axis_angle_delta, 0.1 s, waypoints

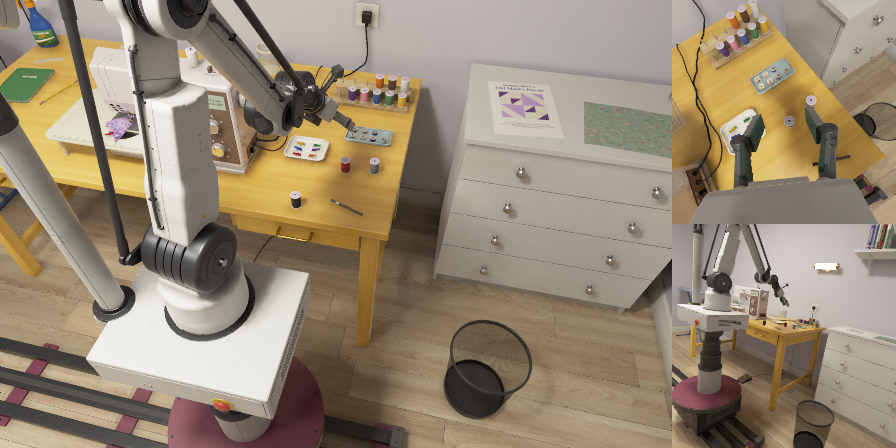R 601 -157 942, 59 -29 -75, -44 -90 0, 62. Base. Camera -448 -396 1740, 64 15 -75, 23 -97 -1

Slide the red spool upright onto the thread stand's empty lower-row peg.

position: 0.0 0.0 -4.6; rotation: 0.24 0.94 0.23 0.5
base: 0.0 0.0 0.0
